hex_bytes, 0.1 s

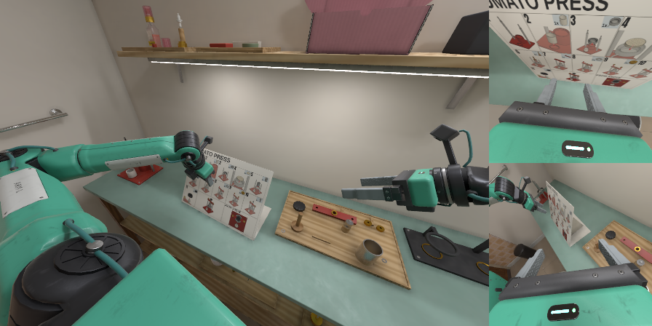R 270 272 280, -60 58 56, 78 25 57, 110. L -161 433 492, 3 93 36, 82 18 -55, 55. Base. Camera 657, 0 58 81, 100 0 0

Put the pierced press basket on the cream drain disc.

8018048028008008000008008008008008008007FD865692800
